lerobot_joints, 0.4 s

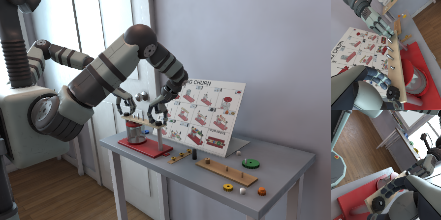R joints 139 27 21 95 -5 -59 -100, 474 -150 141, 0 0 -100, -27 96 0, 44, tips 15 9 104, 20 64 105, 5 66 104, -8 34 53. L joints 136 34 46 114 24 -14 -61, 475 70 141, 0 -1 -100, -53 85 -1, 35, tips 13 -16 104, 20 -63 105, 5 -63 105, -8 -34 55. Torso joints 681. Base. Camera -183 -902 469, 66 70 -27, 72 -69 -7
{"right_j1.pos": 138.9, "right_j2.pos": 26.7, "right_j3.pos": 20.9, "right_j4.pos": 94.6, "right_j5.pos": -4.6, "right_j6.pos": -58.6, "right_j7.pos": -99.8, "right_grip.pos": 54, "right_thumb_x.pos": 15.0, "right_thumb_y.pos": 9.1, "right_thumb_z.pos": 104.1, "right_index_x.pos": 19.9, "right_index_y.pos": 64.5, "right_index_z.pos": 105.1, "right_middle_x.pos": 5.0, "right_middle_y.pos": 66.5, "right_middle_z.pos": 104.4, "right_ring_x.pos": -8.4, "right_ring_y.pos": 34.1, "right_ring_z.pos": 52.6, "left_j1.pos": 136.5, "left_j2.pos": 33.8, "left_j3.pos": 46.2, "left_j4.pos": 113.9, "left_j5.pos": 24.2, "left_j6.pos": -14.3, "left_j7.pos": -61.5, "left_grip.pos": 43, "left_thumb_x.pos": 12.7, "left_thumb_y.pos": -15.8, "left_thumb_z.pos": 104.4, "left_index_x.pos": 19.9, "left_index_y.pos": -63.2, "left_index_z.pos": 105.1, "left_middle_x.pos": 5.2, "left_middle_y.pos": -62.9, "left_middle_z.pos": 105.1, "left_ring_x.pos": -8.3, "left_ring_y.pos": -33.9, "left_ring_z.pos": 55.2, "t1.pos": 680.7, "forward.pos": 0.0, "left.pos": 0.0, "turn_left.pos": 0.0}

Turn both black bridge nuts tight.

{"right_j1.pos": 132.6, "right_j2.pos": 16.7, "right_j3.pos": 18.2, "right_j4.pos": 82.3, "right_j5.pos": -13.9, "right_j6.pos": -78.2, "right_j7.pos": -117.3, "right_grip.pos": 43, "right_thumb_x.pos": 12.7, "right_thumb_y.pos": 15.1, "right_thumb_z.pos": 104.1, "right_index_x.pos": 20.1, "right_index_y.pos": 63.3, "right_index_z.pos": 105.1, "right_middle_x.pos": 5.3, "right_middle_y.pos": 63.8, "right_middle_z.pos": 105.2, "right_ring_x.pos": -8.4, "right_ring_y.pos": 33.7, "right_ring_z.pos": 55.5, "left_j1.pos": 136.6, "left_j2.pos": 33.9, "left_j3.pos": 46.2, "left_j4.pos": 114.1, "left_j5.pos": 24.3, "left_j6.pos": -14.2, "left_j7.pos": -61.4, "left_grip.pos": 44, "left_thumb_x.pos": 13.3, "left_thumb_y.pos": -15.5, "left_thumb_z.pos": 104.7, "left_index_x.pos": 20.0, "left_index_y.pos": -63.7, "left_index_z.pos": 105.1, "left_middle_x.pos": 5.2, "left_middle_y.pos": -63.3, "left_middle_z.pos": 105.3, "left_ring_x.pos": -8.3, "left_ring_y.pos": -33.7, "left_ring_z.pos": 55.4, "t1.pos": 680.8, "forward.pos": 0.3, "left.pos": 0.0, "turn_left.pos": 0.0}
